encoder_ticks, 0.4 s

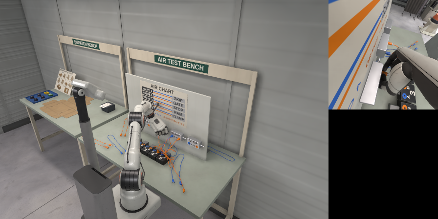R joints -37 46 65 -58 95 123, 695 313 981, 35 15 -93, -14 -97 -21, 1, tips 22 51 154, 26 81 157, 9 64 89, -15 62 79, -32 60 72. Torso joints 547. Base. Camera -537 -763 2063, 67 57 -46, 64 -77 -2
1629,2573,2785,1386,3124,3448,1,22,51,154,26,81,157,9,64,89,-15,62,79,-32,60,72,547,0,0,2048

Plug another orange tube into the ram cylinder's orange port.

1631,2572,2779,1384,3136,3436,14,23,40,154,24,93,156,9,62,97,-15,59,83,-31,58,76,547,0,0,2048
